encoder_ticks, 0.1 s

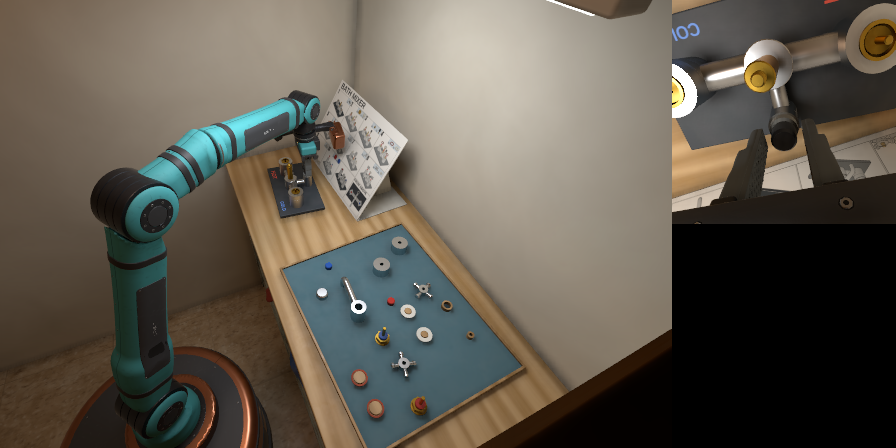R joints -16 17 84 0 80 42, 789 214 82, -1 0 -100, 43 90 0, 32. Camera 214 -563 825, 46 51 -73, 74 -67 0
1862,2236,2999,2049,2960,2523,32

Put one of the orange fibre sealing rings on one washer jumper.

1868,2227,2982,2049,2985,2517,32
